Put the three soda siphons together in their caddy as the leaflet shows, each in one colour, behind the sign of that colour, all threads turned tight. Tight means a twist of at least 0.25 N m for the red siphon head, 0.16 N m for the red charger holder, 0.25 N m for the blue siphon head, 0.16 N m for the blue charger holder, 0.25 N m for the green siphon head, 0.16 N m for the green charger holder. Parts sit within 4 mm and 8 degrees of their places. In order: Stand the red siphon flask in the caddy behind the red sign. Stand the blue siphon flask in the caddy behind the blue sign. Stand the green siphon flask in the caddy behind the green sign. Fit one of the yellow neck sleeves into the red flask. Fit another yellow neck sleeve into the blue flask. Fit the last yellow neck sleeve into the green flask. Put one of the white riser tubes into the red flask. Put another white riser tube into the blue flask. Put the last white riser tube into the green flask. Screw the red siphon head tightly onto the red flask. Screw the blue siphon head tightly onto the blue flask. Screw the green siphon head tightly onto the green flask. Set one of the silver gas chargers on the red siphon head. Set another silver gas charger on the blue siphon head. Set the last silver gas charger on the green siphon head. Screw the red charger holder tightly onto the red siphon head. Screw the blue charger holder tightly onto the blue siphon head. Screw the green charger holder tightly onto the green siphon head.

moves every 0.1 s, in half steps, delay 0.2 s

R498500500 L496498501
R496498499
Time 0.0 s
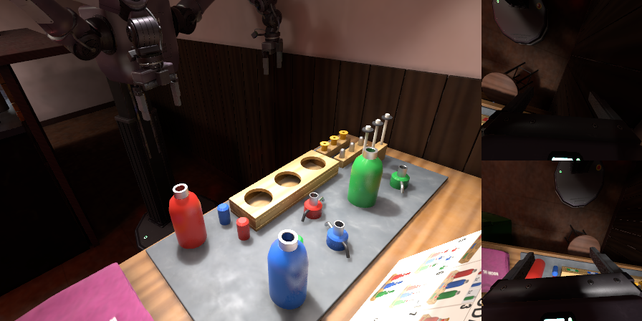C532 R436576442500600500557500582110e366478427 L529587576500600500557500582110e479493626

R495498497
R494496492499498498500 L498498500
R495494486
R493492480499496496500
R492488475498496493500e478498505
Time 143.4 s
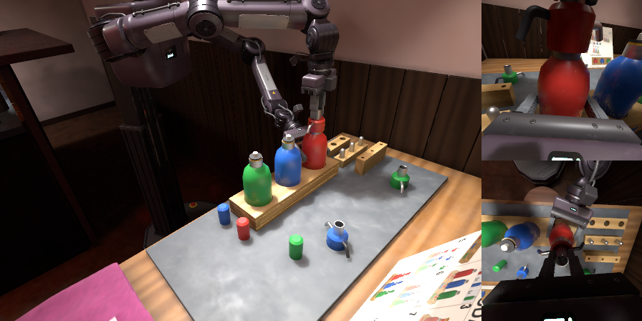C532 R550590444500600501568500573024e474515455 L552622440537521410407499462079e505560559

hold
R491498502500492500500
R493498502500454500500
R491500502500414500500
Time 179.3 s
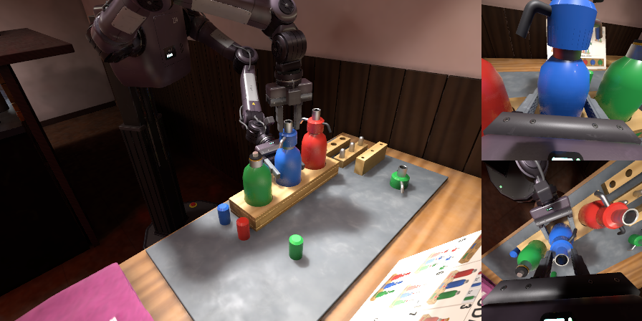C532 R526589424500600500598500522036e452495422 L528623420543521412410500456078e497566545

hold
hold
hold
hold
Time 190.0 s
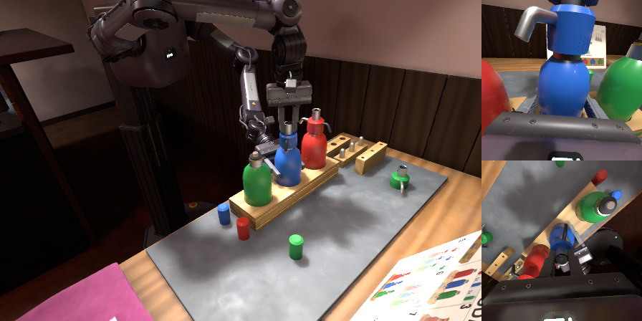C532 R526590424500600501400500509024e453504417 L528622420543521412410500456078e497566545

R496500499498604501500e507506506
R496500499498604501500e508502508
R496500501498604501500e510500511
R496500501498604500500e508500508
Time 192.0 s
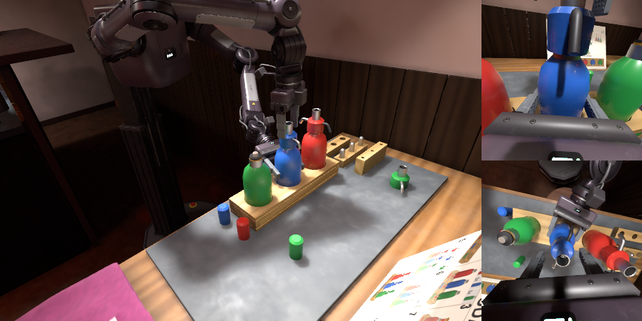C532 R526591424500600500546499589069e453503417 L528623420543521412410500456078e497566546

R498498501500394500500
R499498504498394500500e509494513
R497498503498394500500e510502509
R497498503500394500500e509504506
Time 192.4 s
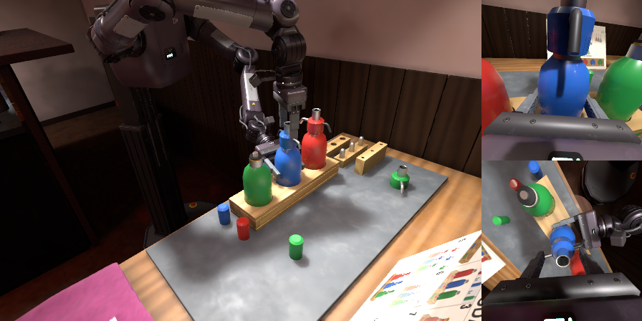C532 R526590424500600500467500594069e453499419 L528623420543521412410500456078e497566546

R498498501500396500500
R497498503498396500500e509504506
R497498503498394500500e508510502
R498498501500394500500
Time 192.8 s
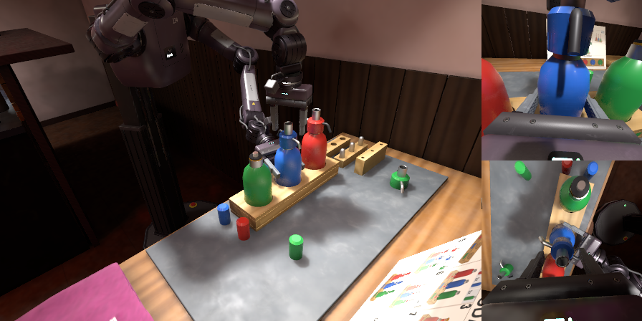C532 R526590424500600500409500541069e453498420 L528623420543521412410500456078e497566545

R500498502500394500500e509504506
R499498504500394500500e510514502
R497500503500394500500
R497498503498394500500e507502506
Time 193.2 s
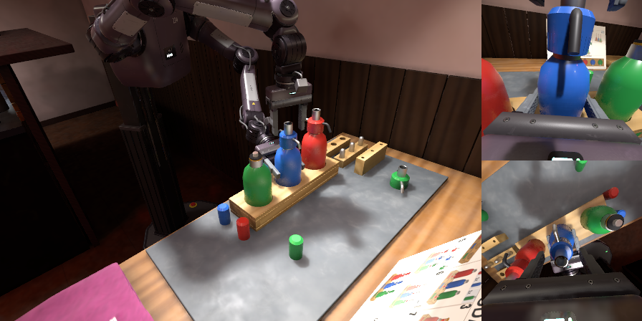C532 R526590424500600500408500461069e453498420 L528623420543521412410500456078e497566545

R497496503498394500500e507508504
R498498501500396500500
R498498501500396500500e507504506
R497498503500394500500e508510502
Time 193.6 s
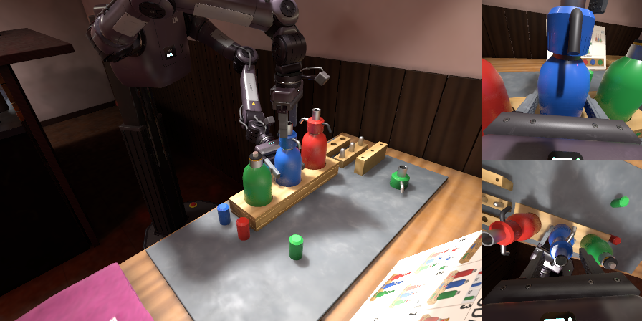C532 R526590424500600500465500406069e453499420 L528623420543521412410500456078e497566545

R497500503500394500500
R500498502498394500500e509504506
R497498503498394500500e508510502
R497500503500394500500
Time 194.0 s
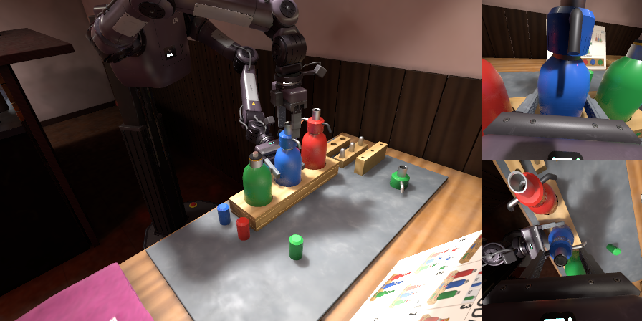C532 R526591424500600500544500410069e453498420 L528623420543521412410500456078e497566545

R498498501500398500500e509504506
R498496501500416500500
R497498503500438500500
R499498504500466500500
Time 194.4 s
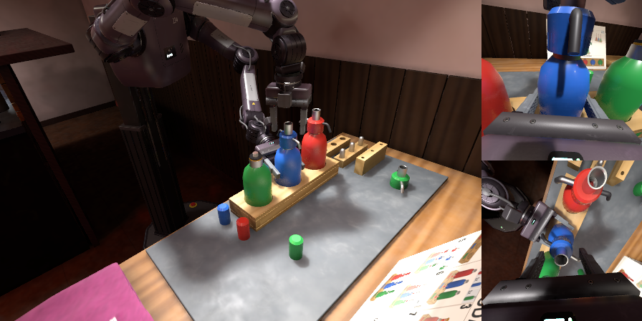C532 R526590424501600500595499469069e453498420 L528623420543521412410500456078e497566545

R497498503500488502500
hold
hold
R498516501
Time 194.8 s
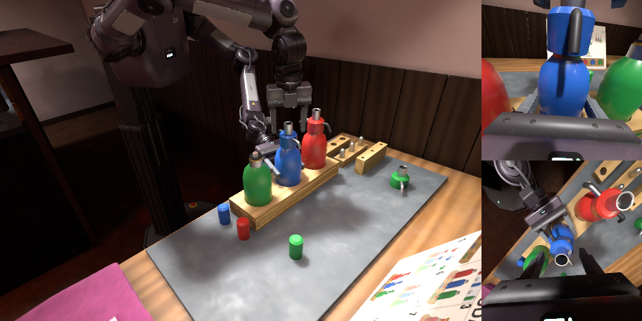C532 R526590424500600500600500499069e453497421 L528623420543521412410500456078e497566545

R498532501
R499536504
R499530504
R497518503
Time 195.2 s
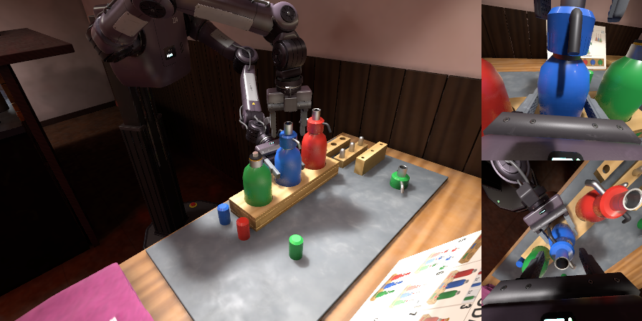C532 R526593424500600500600500499069e454499421 L528623420543521412410500456078e497566545

hold
hold
R497498503500500498475
hold
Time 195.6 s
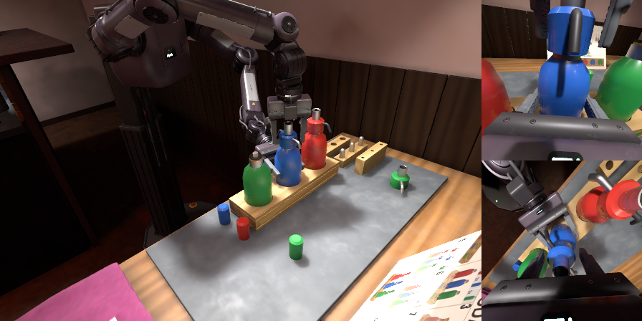C532 R526599424500600500600500499069e455501420 L528623420543521412410500456078e497566545

hold
hold
hold
hold
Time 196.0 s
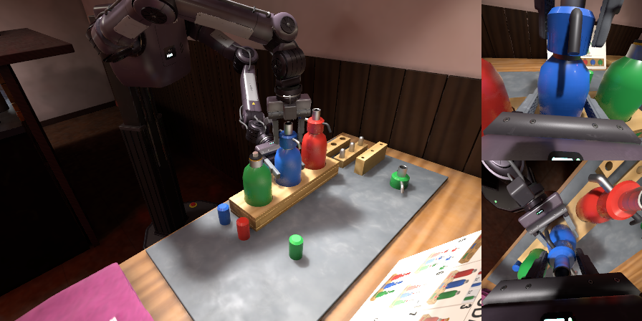C532 R526599424501600500600499499050e454501420 L528623420543521412410500456078e497566545

R498498501498508500500
R498498501498542500490
R498498501500580500500
R498498501500596500500
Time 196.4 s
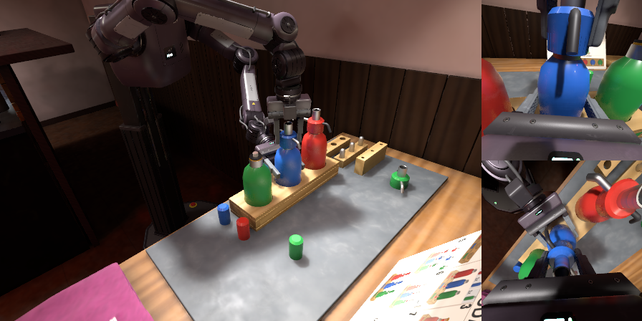C532 R526599424501600500600499497050e454501420 L528623420543521412410500456078e497566545

R499500504500598500500
R499500504500598500500
R500500502500600500500
R500500502500600498500
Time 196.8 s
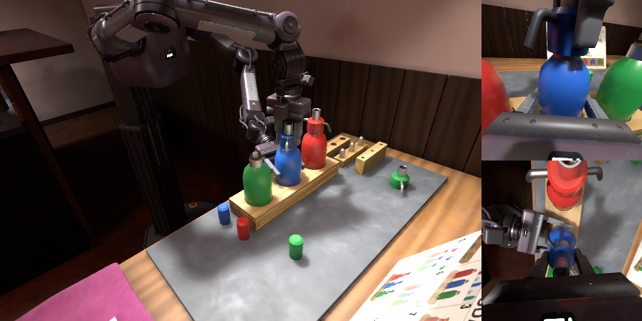C532 R526599424500600500569500428050e454506417 L528623420543521412410500456078e497566545

R500500502500598498500e504510501
R500500502500598498500
R500500502498600500500e507506506
R500500502498600500500e508502508
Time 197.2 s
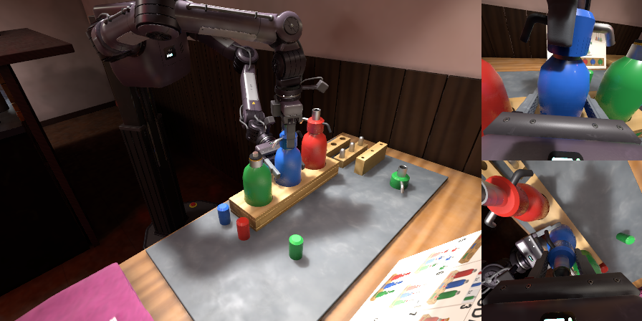C532 R526599424500600500500500400050e454510416 L528622420543522412410500456078e497566545

R500500500498598500500e506500508
R500500500499598498500e505500505
R500500500499594498500e507502506
R500500500498568500500
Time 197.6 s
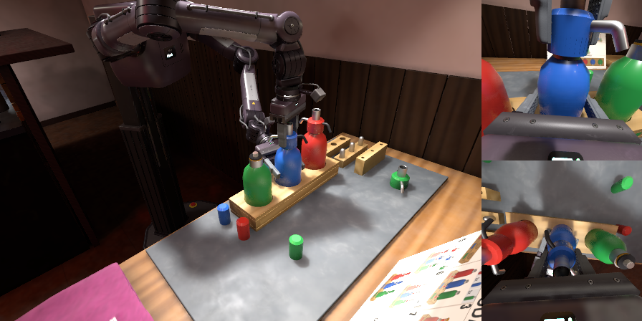C532 R526599424500600500431500428050e454510416 L528623420543522412410500456078e497566545

R500500500498540500500
R498500500499528498500
R498500500499528498500e505498505
R499500498500538500500
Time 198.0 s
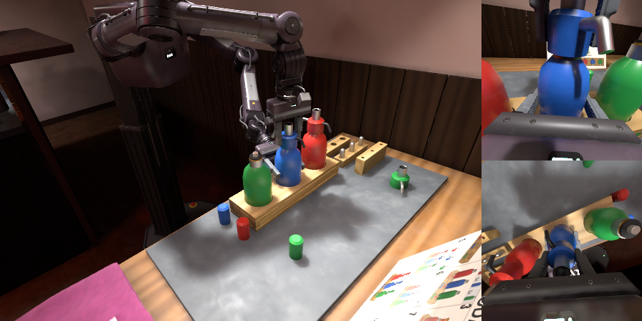C532 R526599424500600500406500466050e454510416 L528623420543521412410500456078e497566545

R498500500500548500500e507504506
R498500501498554500500
R498498501498552500500e504496507
R498498501500534500500
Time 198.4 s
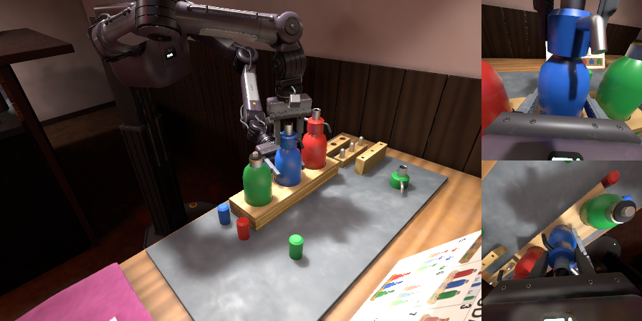C532 R526599424500600500401500489050e454510416 L528623420542521412410500457078e498566546

hold
R497498503
hold
R497498503500506500519 L499498504500494500526
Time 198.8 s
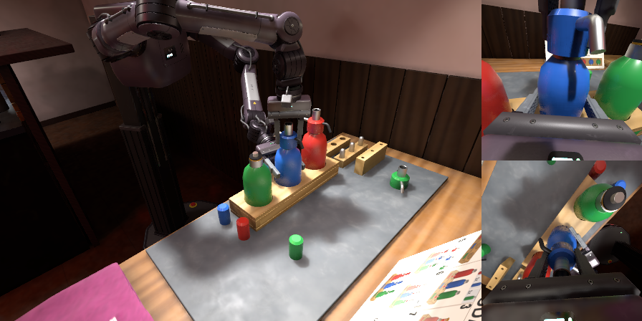C532 R526599424500600500401500511049e454509416 L528623420541521411409500458078e498566546

hold
hold
hold
L500496502
L500496502
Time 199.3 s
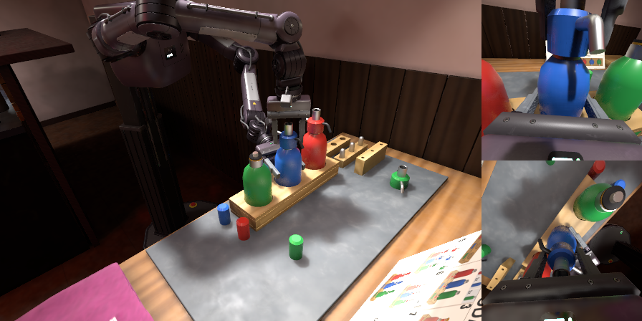C532 R526599424500600499401500512067e454509416 L528623420542521412410500457086e498566546

R499494504 L499496506
R499474504 L488492524
R497452503 L479488544
R497430505e494456515 L469482567
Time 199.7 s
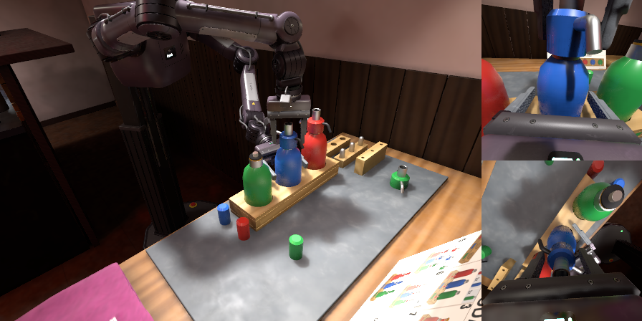C532 R526599424500600500401500514068e454509416 L528622420543521412410500456104e497566546

R497422505e497448522 L461478583502500500460
R497442503498490500500 L466474590511498507460
R496472501496478501500 L476470589522498512460e538444579
R498488500494470501500 L499456580526498512460
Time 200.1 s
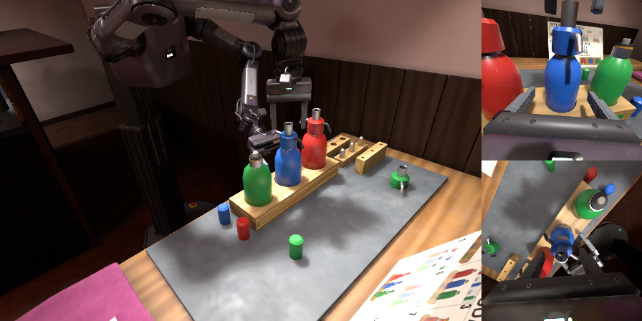C532 R526585424500600500401500514068e452500418 L521619434544522413411500455104e503563558

R498490500492468500500 L521442573524496512466
R495490503492466500500 L536434564520496511500
R495492505490466498536 L548430557518496509500
R495494505490466498500 L557430547515496508500
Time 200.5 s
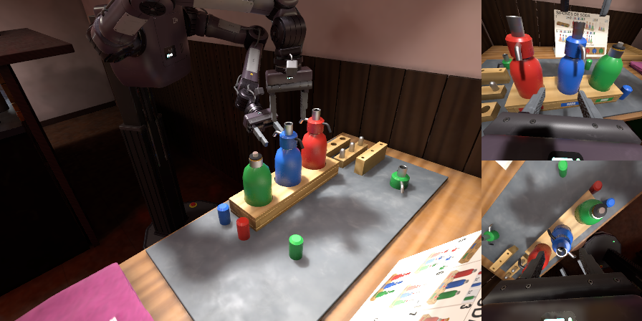C532 R526581424501600495400500493068e452497420 L521610452543540419412500453064e510549577

R495494503490466498500 L560430539513494507500
R497496505491466496500 L566430533511494507500
R497498505489466495500 L569428529509496506500
R494498507489468495500e491486502 L570428527509496504500e502450509
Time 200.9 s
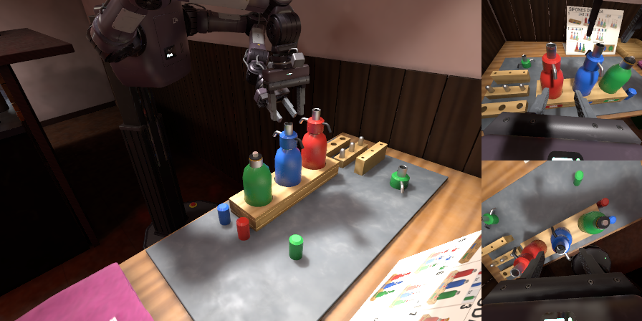C532 R525579425504599489406500467075e450494420 L533595463543552426413500450050e511537589

R494498509489468493500e490486500 L569430523507496504500e502452500
R496500509490468491500e487490495 L569430521505496503500
R496502509490468491500e488496491 L571430519505496503500
R493502511490466491500e486506482 L572432518505496503500
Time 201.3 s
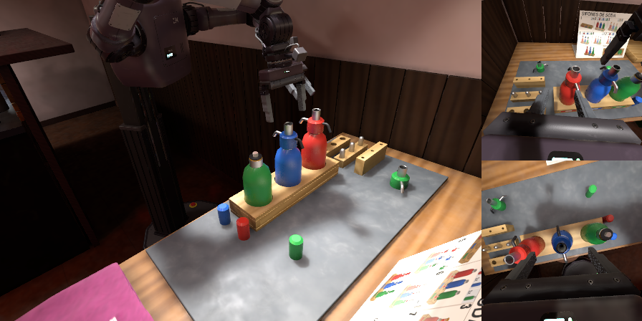C532 R525579426512598482417500444104e447491419 L548580469543558431415500447050e511527592

R493502511490466489500e483514475 L572432516506496501500
R495504513492468490500 L571432513504496501500
R495504513493468488500 L571430511502496500500
R494506515491468487500 L571434513504496501500
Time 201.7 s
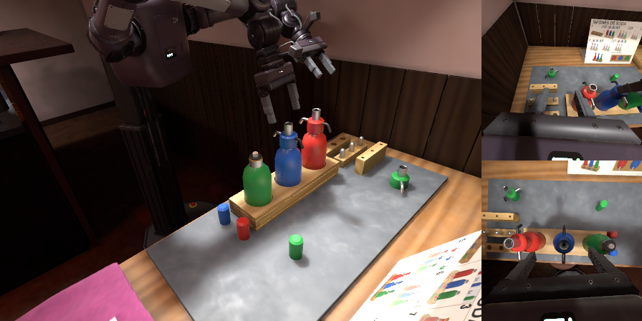C532 R524580428524595479435500424104e442491415 L565565473543562434417500445050e511519590

R494506517493470488500e479516476 L565438512504496501500
R492506517493470486500e475530467 L551450508502496500500
R492508517494468484500e472538462 L536466505
R492508517496470485500e473538467 L517480504500498500500
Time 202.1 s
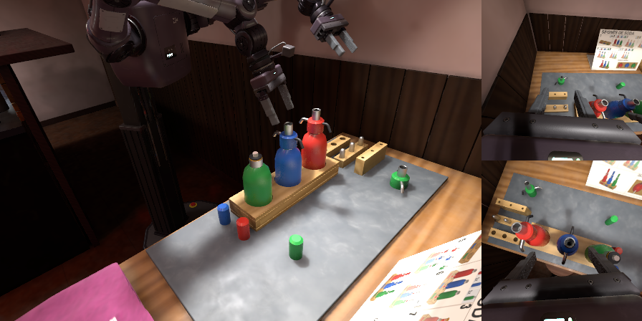C532 R524582431537591481455500411104e437492410 L581550475544564437418500442050e512512584

R493508519496472485500e474530473
R494506517497478487500
R495504513498484491500
hold
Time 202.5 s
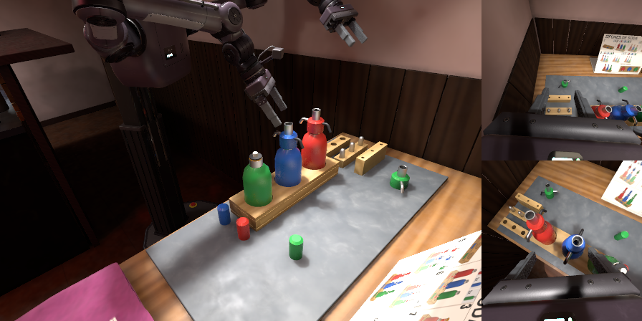C532 R522584435552585488477500403104e430500402 L586545476545564438419500441050e512509580

R497500503500498498500 L498500501
hold
R498500501
hold
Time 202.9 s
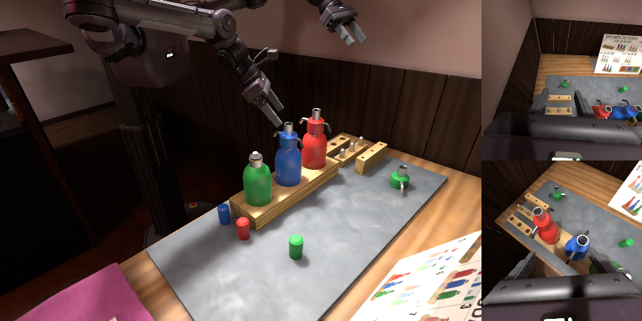C532 R522584437556582491485500401104e427501400 L586546476545564438419500441050e512510580

hold
B500501498
B500502490
B501505478
B501507467
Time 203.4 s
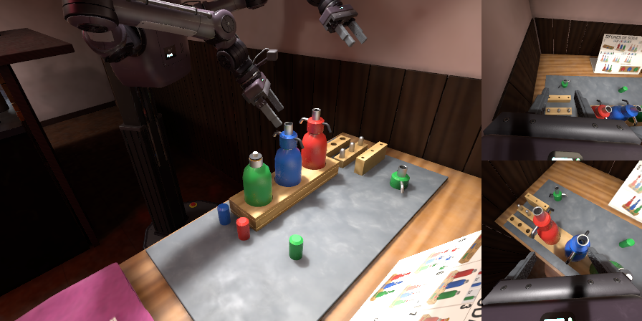C532 R522585437556582491484500401104e427501400 L586546475545564438419500441050e512510580

B502510457
B502512448
B503514439
B503515433
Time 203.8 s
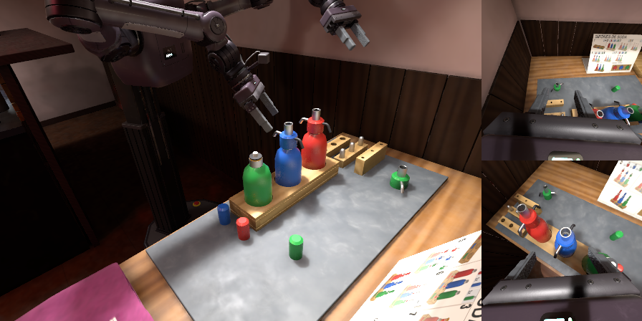C532 R514585428555582486475500403104e416501401 L582546461539564434414500449050e518510572

B503516429
B503516426
B504517424
B504517424
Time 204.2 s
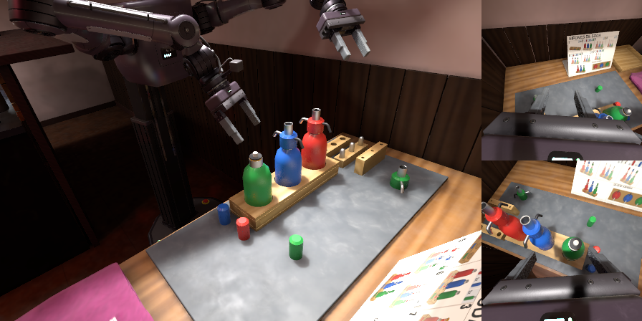C532 R496585413551582475456500410104e395501407 L569546432524564427405500468050e529510554

R500498502 B503516426
B503515430
B503515436
B502513442
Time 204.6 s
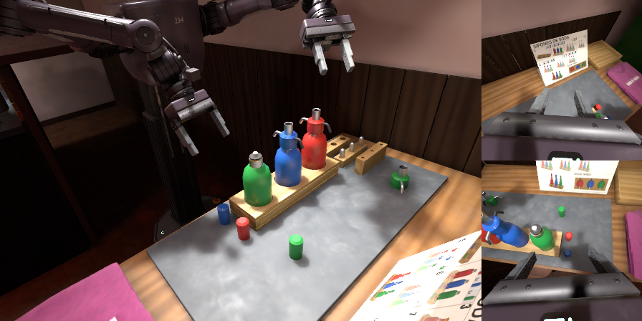C532 R472585401544582464436500423104e371501418 L547546401507564424400500491050e537510530

B502511450
B502509460
B501507470
B500504481
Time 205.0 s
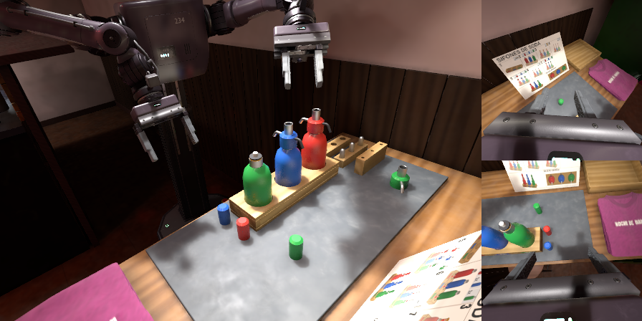C532 R451585396536582456423500436104e356501431 L526546382493564424400500509050e538510510

B500502492
hold
hold
hold
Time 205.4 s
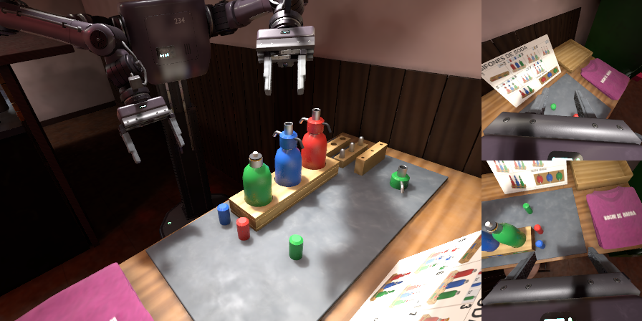C532 R444585395533582454419500441104e351501436 L517546377488564424401500516050e538510503

hold
hold
R512512509497494497500 L517512514500498500500
R527530515493488494500 L537528527500496500500
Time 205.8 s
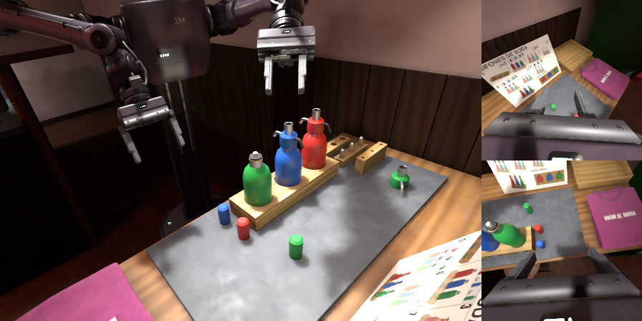C532 R444585395533582454419500441104e351501436 L517546377488564424401500516050e538510504

R542546523488480491500e508540483 L557546538502494500500
R553554527484474488500e507556481 L571556548502494500500
R557556526485474484500e509560482 L574562551502492499500
R557554526486474482500e510562484 L574560551502492499500
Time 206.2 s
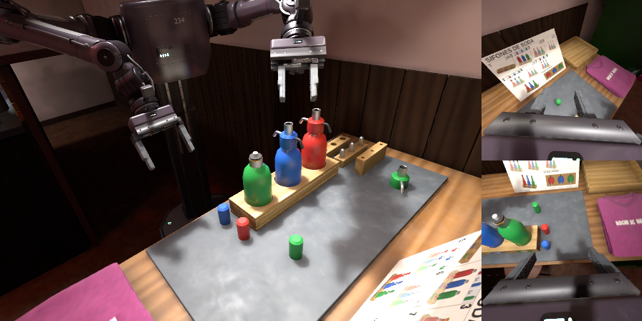C532 R451593398543577453427500432104e352506434 L527553383491565424401500512050e543513509

R554552523484474482500e507568487 L573560549504492501500
R553548521484474480500e507576489 L573560549504490501500
R553544519485476478500 L573562549502490499500
R552540517485478478500e522564493 L573562549502490499500e509516514
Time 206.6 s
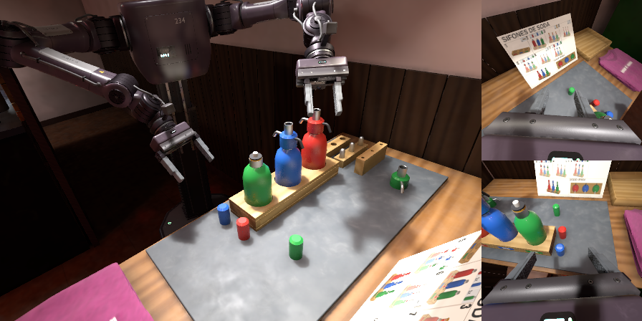C532 R463603403559568455439500421104e353519431 L542566392495566425400500507050e550519520

R552534515487476476500e521570497 L575562547502488500500e512522528
R551530512488478474500e525568500 L575560547502486500500
R547524509488480474500 L575564549504486501500
R546520507488480472500 L573560547502486500500
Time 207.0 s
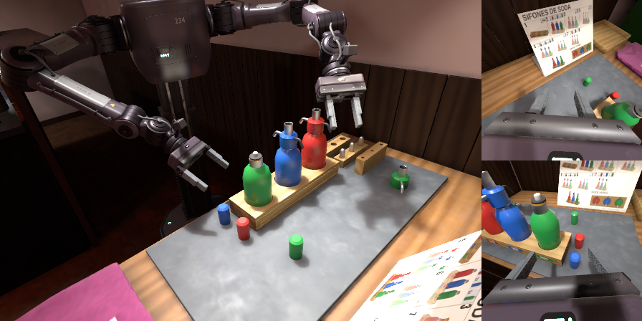C532 R474613406576552461454500411104e357534430 L558580403501568427400500498050e553524529

R542514504490480473500 L574564545502484499500
R538510503490484475500 L575564545504482499500
R529502499493488480500 L574562543504480501500
R516500500496492485500 L574562543502476500500
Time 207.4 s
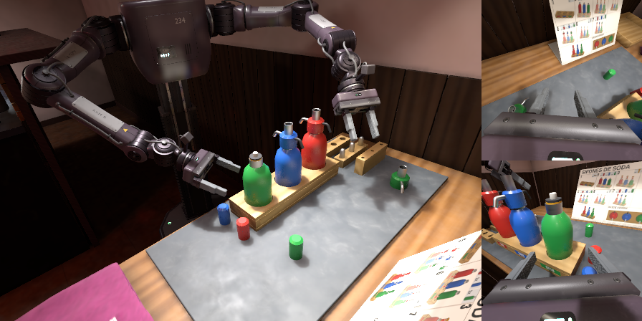C532 R486618407591531471470500405104e365546430 L578596414511570429401500485050e555529535

R506498499498496491500 L574562541502472500500
R500500502 L573562538502470500500
L568558533502466500500
L559554527502464500500
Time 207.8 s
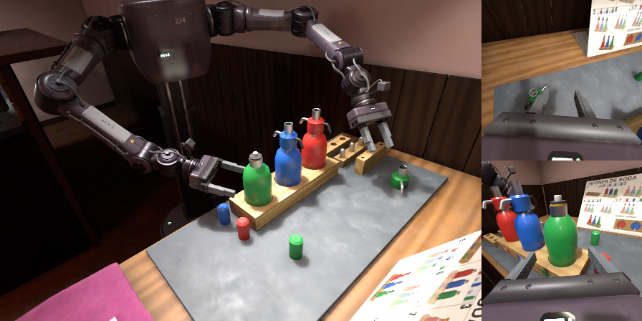C532 R490619407595521475475500403104e369552431 L595611423523572434406499466050e555534537

L546542515502464499500
L533530508502466499500
L519518505500472500500
L510510502500480500500
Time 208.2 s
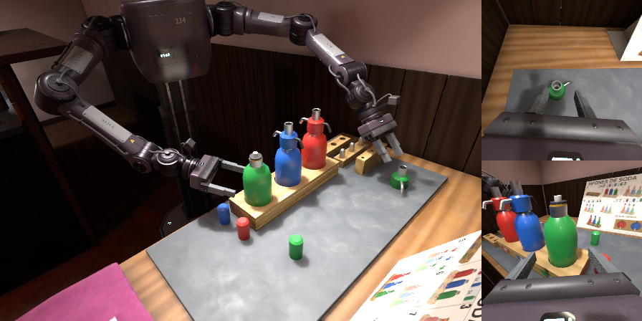C532 R490619407595521475475500403104e369552431 L608623428539573444418500442050e553540532

hold
hold
hold
hold
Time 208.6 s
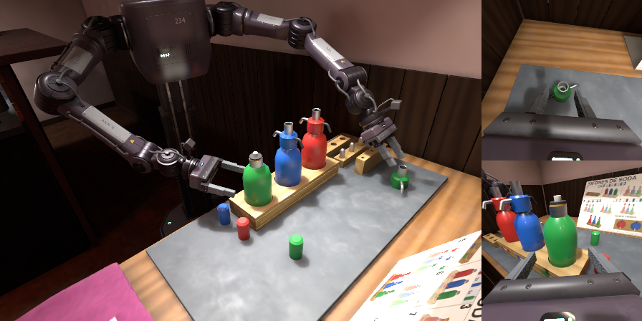C532 R490619407595521475475500403104e369552431 L611625428546573449426500433050e551542528

hold
L494496499
R494498501 L492496498
hold
L496496501500498500500
L498496501
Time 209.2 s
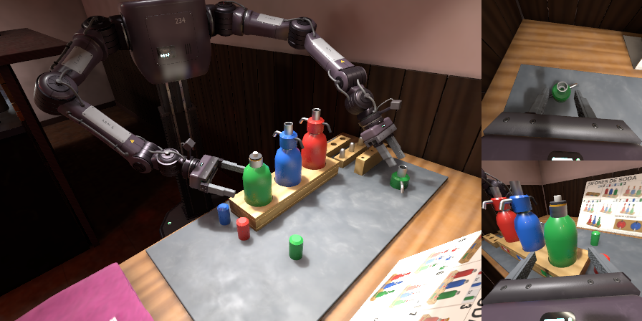C532 R490619407595521475475500403104e369552431 L610625428546573449426500433050e551542528

hold
R502500499 L500500500
R520504495 L506512491
R537508491 L515526481
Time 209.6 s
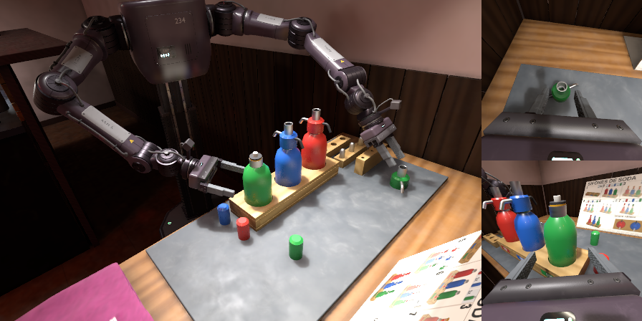C532 R489619407595521475475500403104e369552431 L610625428546573450426500432050e551542527

R550510488 L520532478
R555510487 L516528483
R548508487 L506512493
R537506493
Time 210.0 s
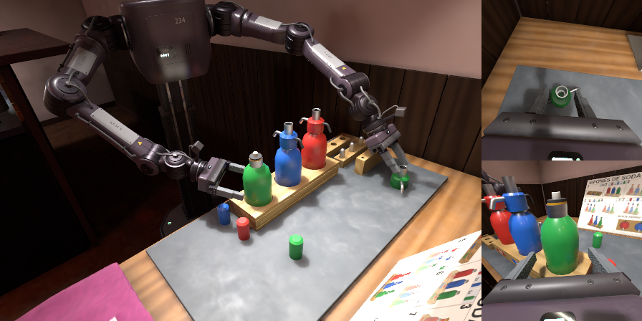C532 R497621405595521475475500403104e376555432 L613630424546573450426500433050e547546519

R517502498
L495494503
hold
R498498500500500498460 L496496501500500500462
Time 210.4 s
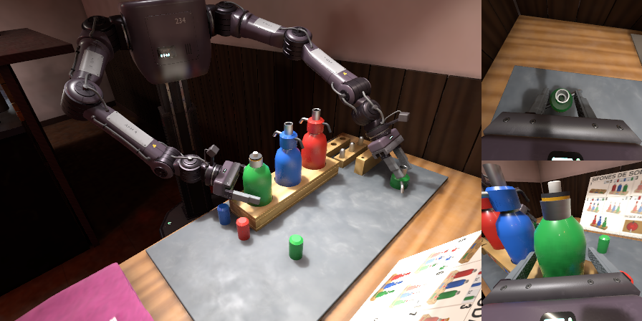C532 R506623403595521475475500403104e384558433 L615632423546573450426500432050e545548516

R498498501500500500460
R497498503500500500460
hold
hold
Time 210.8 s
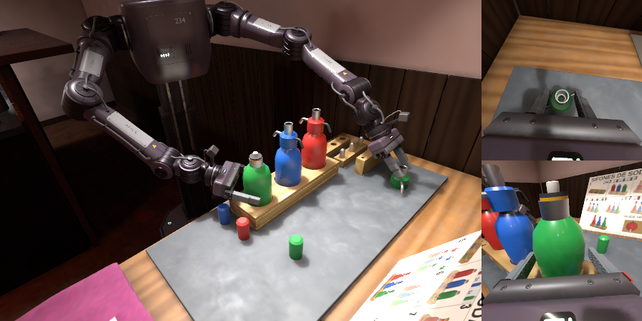C532 R506623403595521475475500403104e384558433 L615632423546573450426500432050e545548515

hold
hold
hold
R498498501498500500474
